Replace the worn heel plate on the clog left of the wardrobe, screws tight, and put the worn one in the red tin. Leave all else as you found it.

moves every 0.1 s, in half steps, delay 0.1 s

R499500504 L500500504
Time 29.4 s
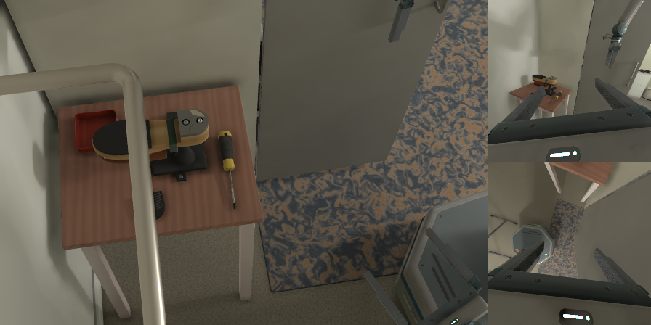C562 R576803508500600500468500595128e604660529 L568801366449507586582473550128e680826321

B502500500
B507499501
L501502503 B514499502
R497504503 B521498503
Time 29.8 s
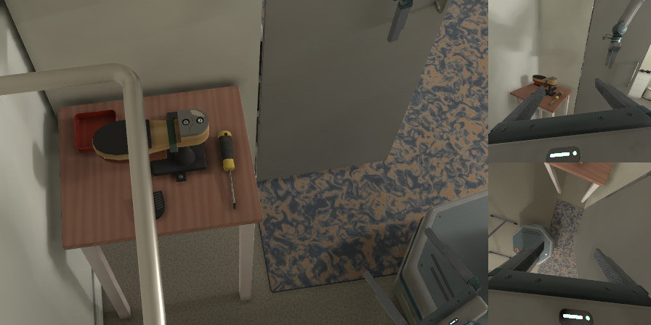C562 R574803508500600500468500595128e603660528 L567800366449506586582473550128e679826321

B528498504
B535497506
B541497507
B545496507
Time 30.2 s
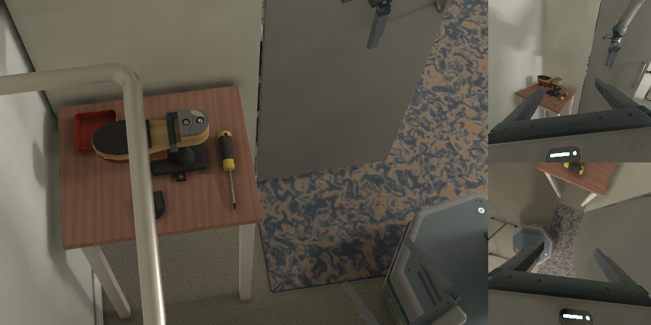C562 R561803503500600500466500594128e591660524 L555801360448506585581473552128e670826318

B550496507
B554495508
B557495508
B559494508
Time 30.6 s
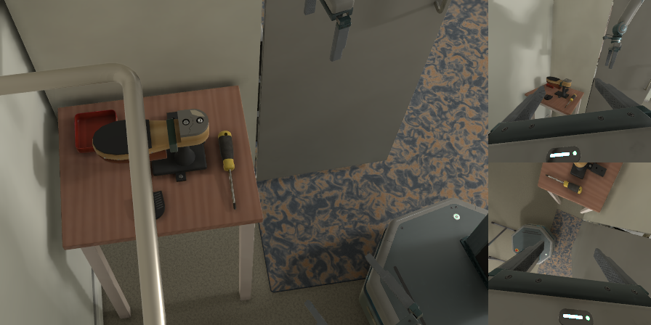C562 R538803494501600500464500593128e569660516 L536801351446507584580473554128e653826312

B560494508
B561493509
B560494509
B560495510
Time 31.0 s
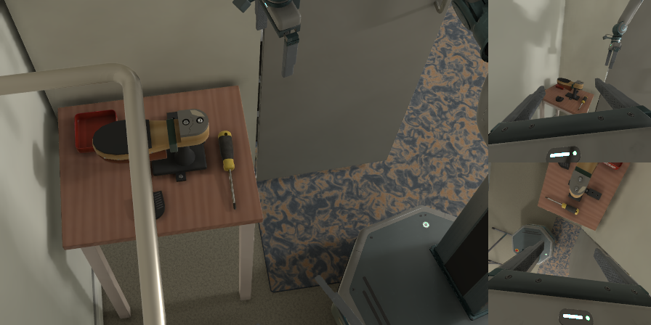C562 R511803484501600500462500592128e543658506 L513801341444507583579473555128e632826304

B558496510
B555497509
L502500501 B551497508
B547497507
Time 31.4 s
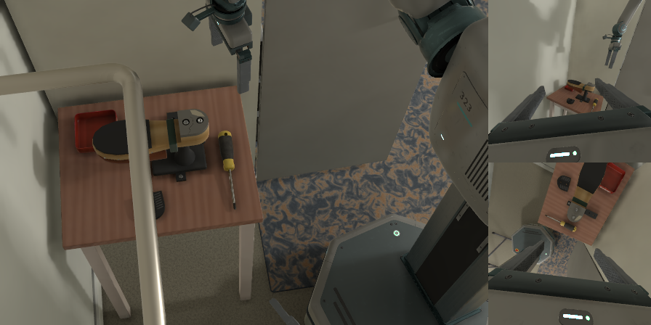C562 R487803473501600500459500591128e518657494 L493801330442506581577473557128e613826296

B542497507
B536497506
B530497505
B523498503
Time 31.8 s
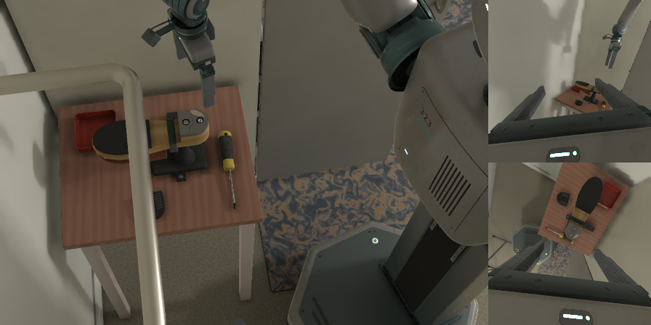C562 R470803465501600500458500591128e500657486 L478801322440506580576473559128e598826290

B516499502
B509499501
hold
hold
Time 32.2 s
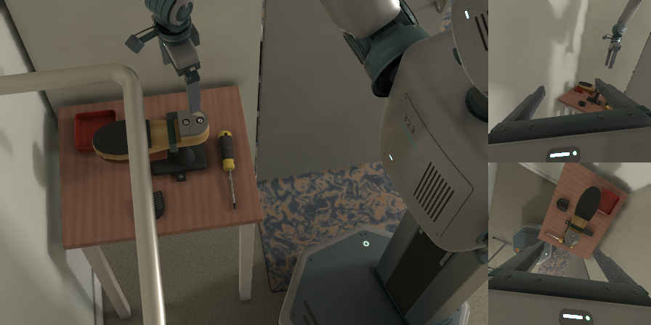C562 R464803462501600500457500590128e492657483 L473801319440506580576473559128e592826287

hold
hold
hold
R495488483495504502460e502502507 L500502517497500497460
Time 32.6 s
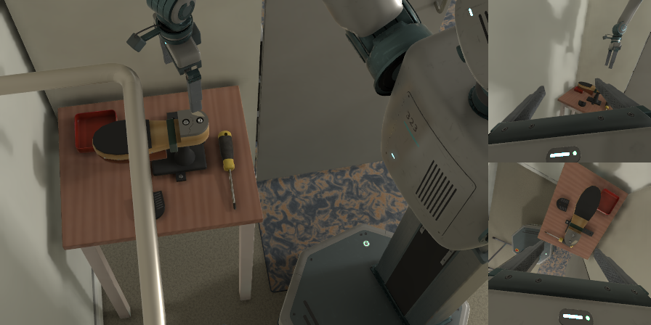C562 R465803462500600500457500590128e492657483 L473801320440506580576473559128e592826287

R494470464488508504460e520502533 L504504536491498495460
R491444433480514508460e541506568 L509506567483496489460
R486424412472518511460e548516588 L512510594476496485462
R479410394468520512464e547528598 L512512611471494481500
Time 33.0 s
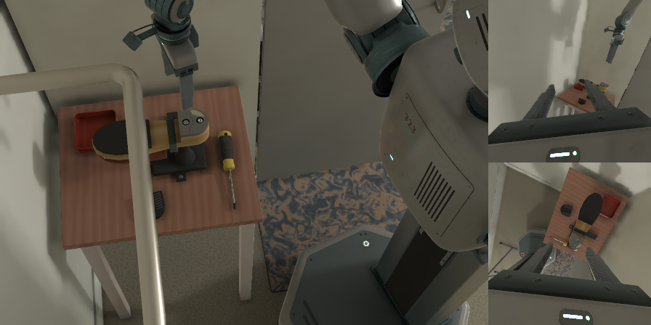C562 R463798455498600494461505592071e496657489 L473802325439513579574473561061e592826287

R476404387465522513500e534540592 L509514619468494477500
R473402383465522513500e521546576 L509516619468494477500
R474400381465522513500e510528542 L509514619468494477500
R473398383464522512500e503502503 L512514617468494477500
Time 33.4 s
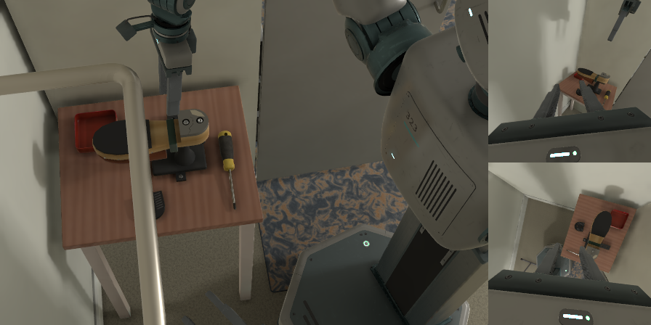C562 R459783437489597477472519594050e505662506 L475804344440533573569476568050e589826288

R475398384464522512500e497488484 L514512618467494479500
R476400387465522513500e491482473 L514512612469494480500
R478406392465522513500e485484471 L513510603471494481500
R483422413471518510500e480490473 L508508582478496485500
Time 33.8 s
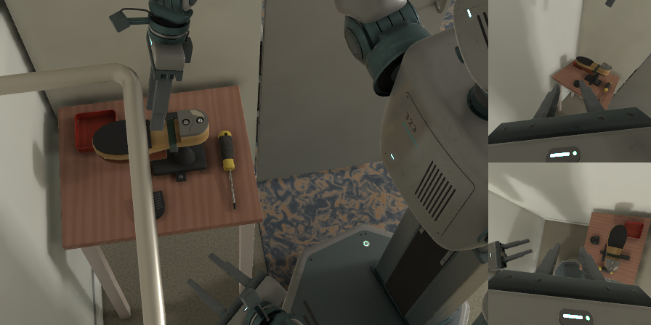C562 R455767418479590462481534592050e508662508 L477806361442551564564480574050e578826295

R487444438478512509500e479488471 L506506560483498489500
R494468466e480490473 L505504534
R497484484493504502500 L504502518495500496500
R501494496
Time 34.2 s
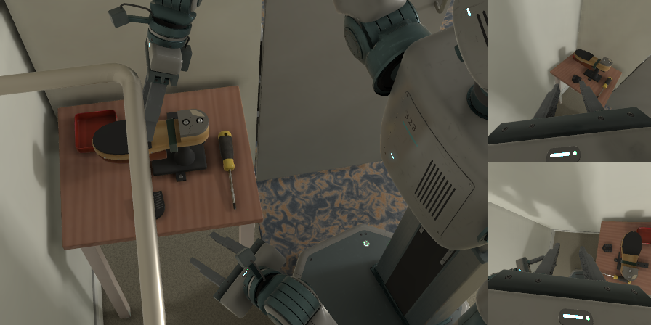C562 R453758407472584454486544589050e508661507 L477807370445560558562483577050e568825302

hold
hold
hold
hold
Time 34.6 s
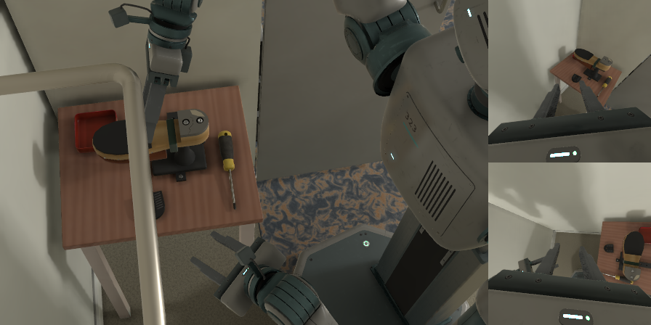C562 R453758406472584454487545589050e508661507 L478807371445561557562483577050e567825302

hold
R503500510 L502502505
R502500511 L504502508
hold
hold
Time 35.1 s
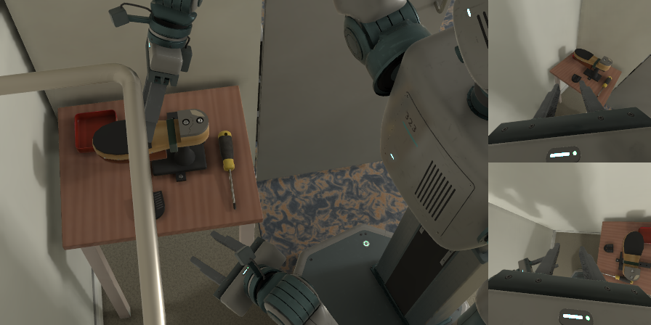C562 R453758407472584454487545589050e509661508 L478807371445561557562483577050e567825302

hold
hold
hold
R502506505 L501504503
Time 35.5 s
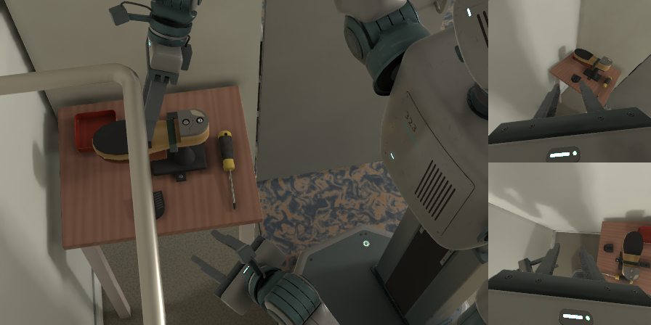C562 R453758407472584454487545589050e509661508 L478807371445561557562483577050e567825303

R502514507e481506476 L500514504e503514497
R502530507e481522476 L500530504e503530497
R502544505e483538477 L502546505e503546497
R500558504e480546473 L500560504e507554494
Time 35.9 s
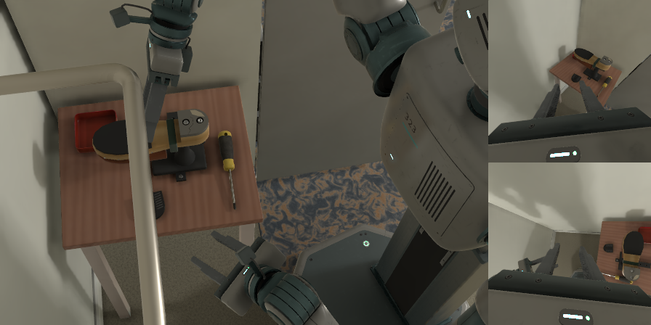C562 R453759407472584454487544589050e509663508 L478809371445561557562483577050e567827303

R500568504e477548470 L501568503e512560492
R502568505e479548471 L501566503e510558491
R502562505e480548473 L503562503e508556490
R502558505e481548476 L503558503e503554491
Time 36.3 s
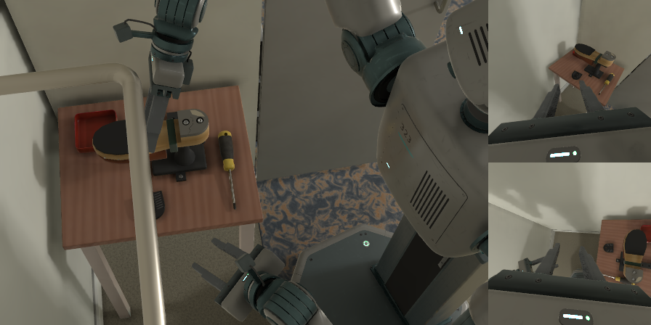C562 R453769407472584454487545589050e508671507 L478819371445561557562483577050e568836303

R502558505e481550476 L502558505e503554491
R500558504e481550476 L500558504e503556492
R500558504e481550476 L500558504e503556492
R500556504e483550477 L501558503e503554492
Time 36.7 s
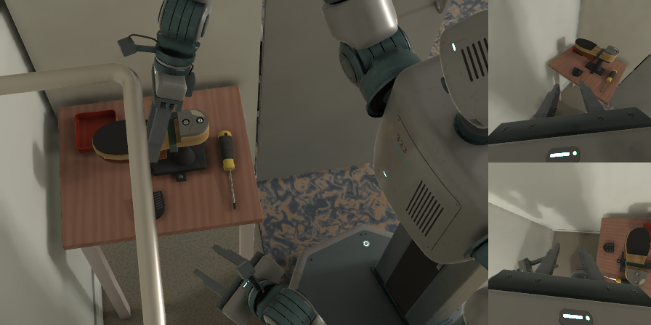C562 R453779407472584454487545589050e508680507 L478828371445561557562483577050e569845303

R500554504e484550479 L501556503e501554492
R502554505e484550479 L501556503e501554492
R502556505e482550479 L501556503e501554492
R502556505e482550479 L501554503e501554492
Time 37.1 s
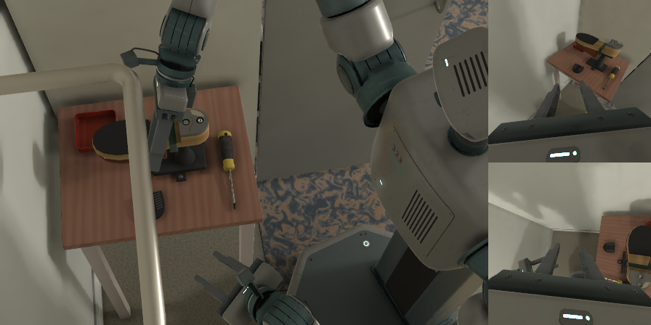C562 R453787407472584454487545589050e508689507 L478837371445561557562483577050e569854303

R500554504e484550479 L501552503e499552491
R500546504e487552484 L501546503e495550492
R500532504e488542485 L500534504e493540491
R500518504
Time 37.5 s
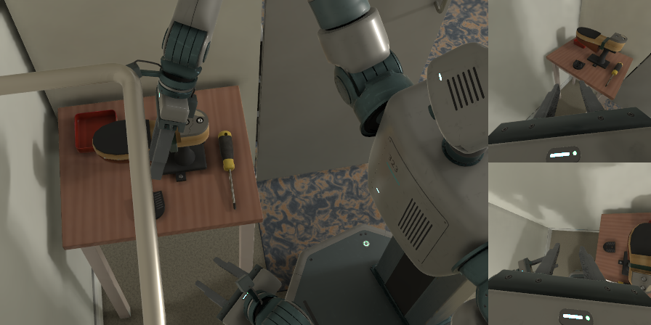C562 R453796407472584454487545589050e508698507 L478846371445561557562483577050e568863303

hold
hold
hold
B501501498
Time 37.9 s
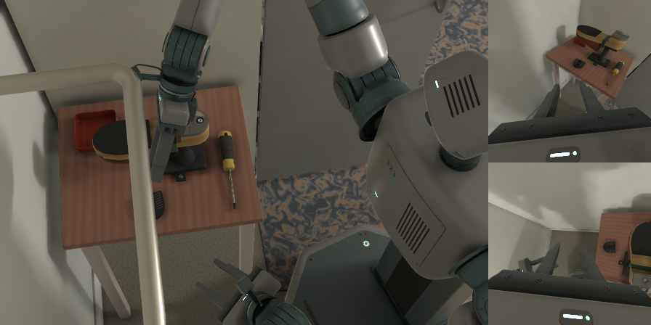C562 R453798407472584454487545589050e509702508 L478848371445561557562483577050e567866303

B506508486
B514519468
B522529451
B526534444
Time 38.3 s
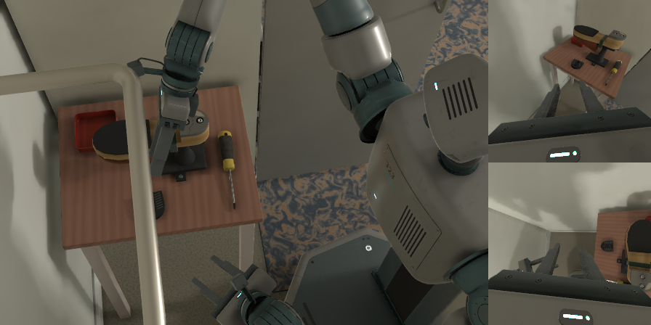C562 R453798411469584455492545589050e512702507 L475848374449561560566484573050e562866301

B525531447
B519524459
R496502499 B510513478
B503504490
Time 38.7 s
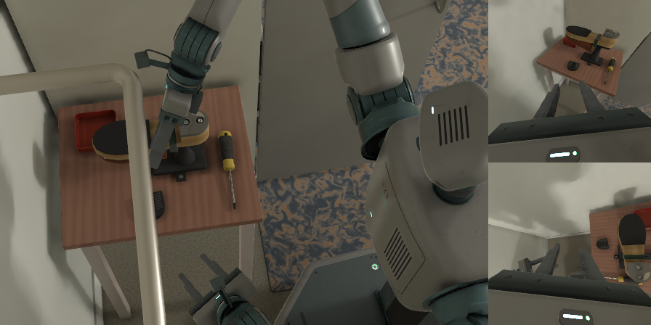C562 R452798416464584460505544589050e523701501 L469848375458561567576483563050e545866291

B500500490
B501502481
B502504471
B504506462
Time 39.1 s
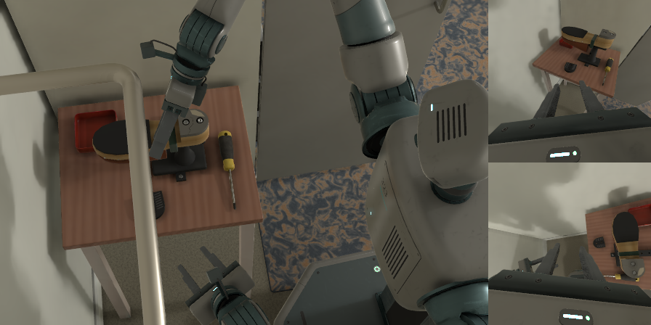C562 R454798422462584461508545589050e528701503 L469848381460561569578484560050e541866291

B505508453
B506509445
B507510438
B507510432
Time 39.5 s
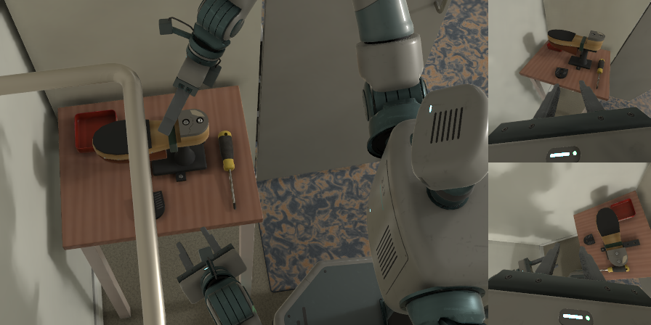C562 R459798437457584467521545587050e543701507 L469848394471561574586483548050e529866295

L503498499 B508511426
B508511421
B509512418
B509512416
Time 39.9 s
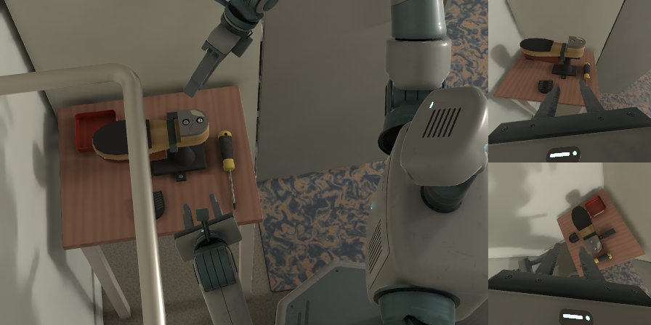C562 R473798460451584477539545580050e569701510 L473848416487561578594483528050e511866306

B509512415
B509512415
B508512417
B508512419
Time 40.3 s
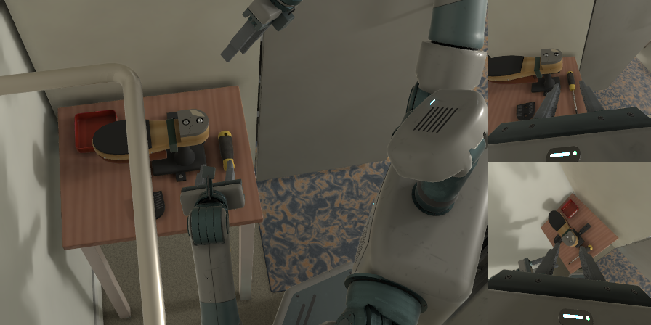C562 R495798482447584490558545568050e600701506 L484848439507561579598483505050e493866323

B508512422
B508511426
B507510432
B506509439
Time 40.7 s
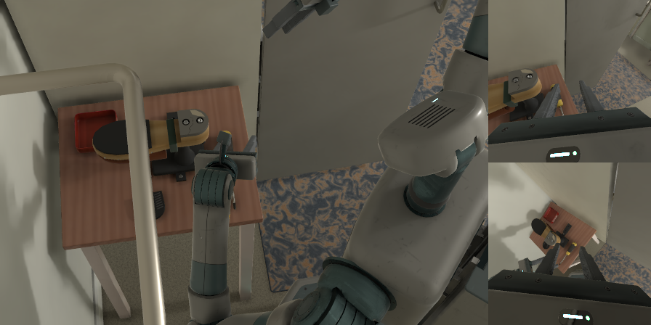C562 R518798495446584502571545554050e626701496 L498848456524561576597483483050e481866342

B506508446
B505507453
B504506462
B502504471
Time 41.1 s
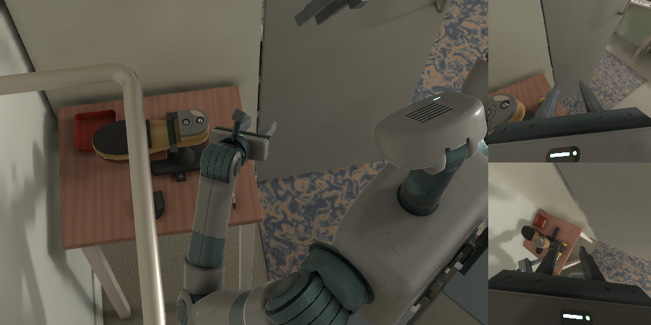C562 R535798502447584510579545542050e643701485 L509848466535561571593483468050e475866357

B502503481
B501501490
hold
hold
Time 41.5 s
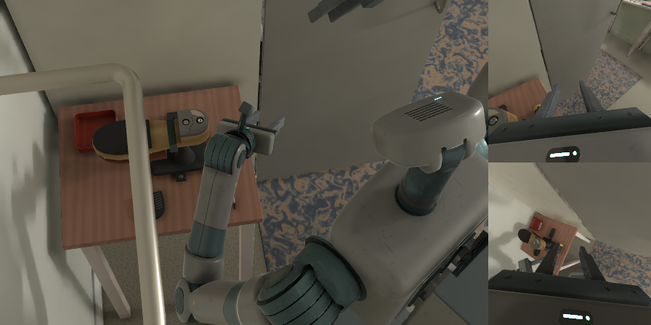C562 R541798504447584513581545538050e649701480 L513848469539561569592483464050e473866363

hold
hold
R498510493498494506503 L476508485500488500491
R498526493495490513500 L450520473497476501500
R500542489490484522500 L427544467496464500500
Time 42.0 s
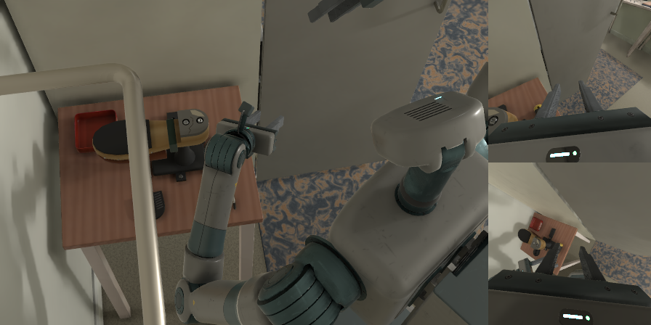C562 R541799504447584512580545539053e650701481 L513848469538561570592483464041e473866362

R503552486488480527500 L416564467496460500500
R509556482486476531500 L419586472496458500500
R513558477486476531500 L422600475496460500500
R515556471486474531500 L431610479495460502500
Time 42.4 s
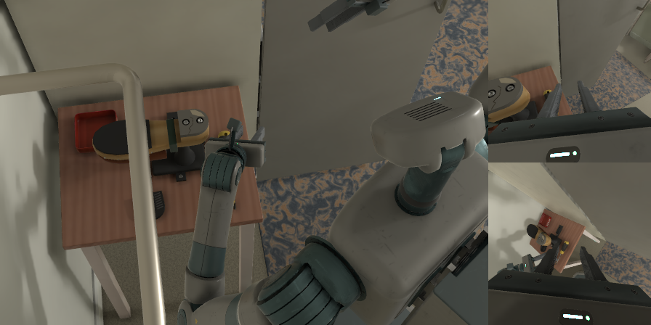C562 R541806502436577502570557543053e661720490 L501857464523563574597483484041e476870350

R515554465486476531500 L439612480495462502500
R513552460486476531500 L453596483497468503500
R512550455485476529500e559742486 L467574486497474501500
R512548451485476529500e543732471 L478548490
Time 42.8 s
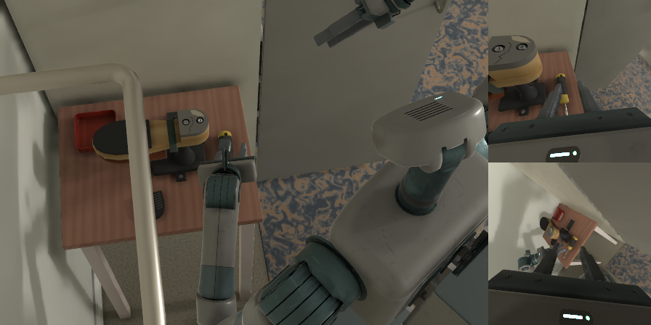C562 R543815498424564487552571547053e676755493 L491874462508565576598483505041e484874338

R513548447487476529500e529714457 L489530494
R513550443486476531500e519688447 L495516496
R509548441486476531500e508670445 L499508497500498500500
R505534453489480524500
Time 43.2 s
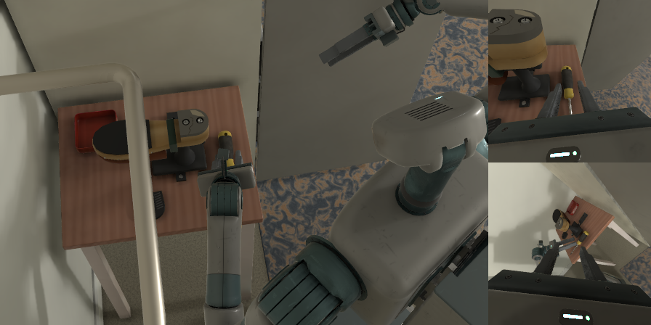C562 R545823490418550472534582546053e682790488 L488881461502565576598483511041e488876334

hold
R501506485
hold
L499498497
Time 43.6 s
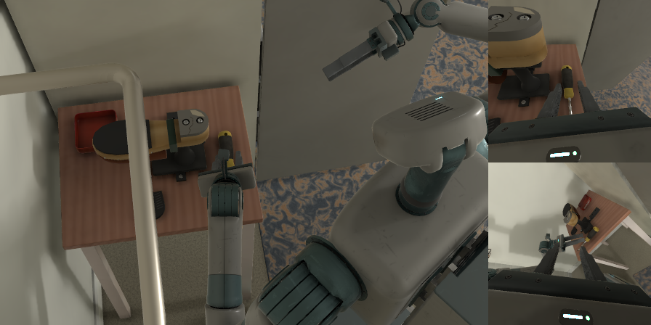C562 R546828485416539462521587545053e682805483 L488882461502565576598483512041e488876334

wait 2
R499498497
R497498497 L497498497
R493496495 L495496496
hold
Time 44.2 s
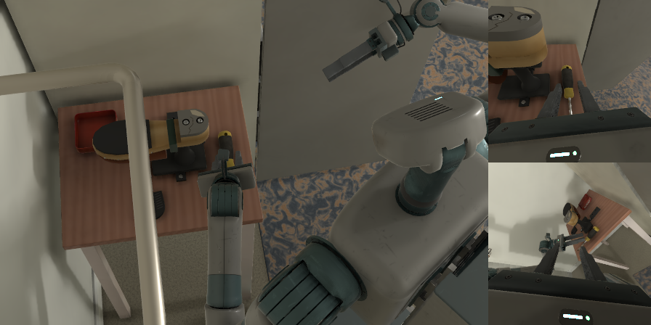C562 R546828485416539462521587545053e682805483 L488882461502565576598483512041e488876334

R496496494 L497496497
hold
hold
hold
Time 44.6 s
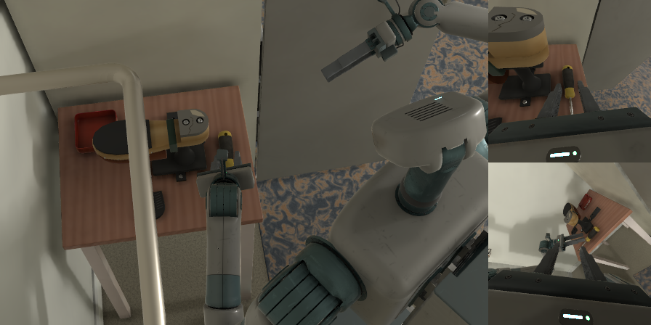C562 R545828484416539462521587545053e682805483 L487881460502565576598483512041e488876334

L501506498
L501516498500502500500
L501528498
L500534500
L501536498
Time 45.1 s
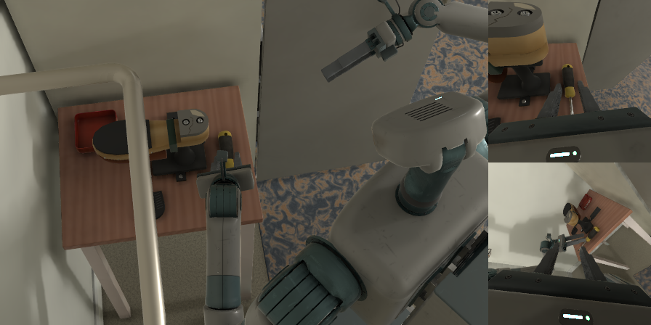C562 R545828484416539462521587545053e682805483 L487883461502565576598483511041e488876333

L501534498
L501526498
L501518498
L499510497
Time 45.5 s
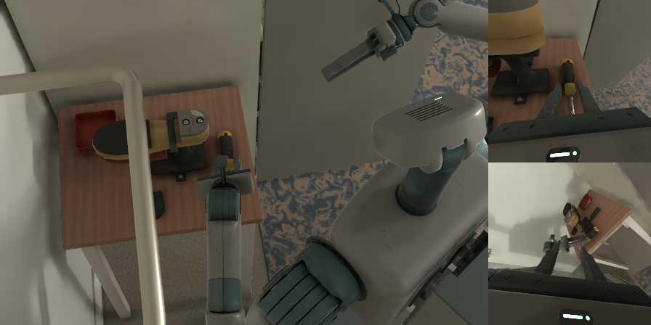C562 R545828484416539462521587545053e682805483 L488889461503565576598483511041e489876331

hold
hold
L501498498500500500460
L501498498
